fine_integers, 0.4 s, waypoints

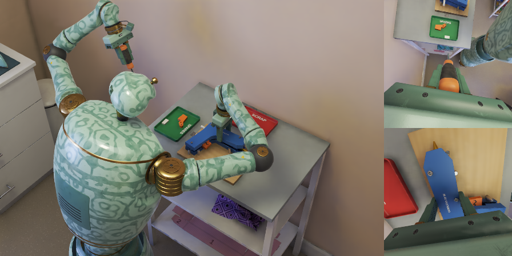R 528 -153 64, 0 0 -100, -100 -8 0, 49. L 447 294 256, 0 -42 -91, -100 1 0, 29. Base. Camera -626 -1014 1514, 53 47 -70, 66 -75 0
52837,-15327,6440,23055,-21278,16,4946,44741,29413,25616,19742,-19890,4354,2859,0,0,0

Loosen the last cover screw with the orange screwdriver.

52882,-15185,5903,23083,-21272,-12,3939,44728,29421,25668,19737,-19891,4367,0,-2,3,2
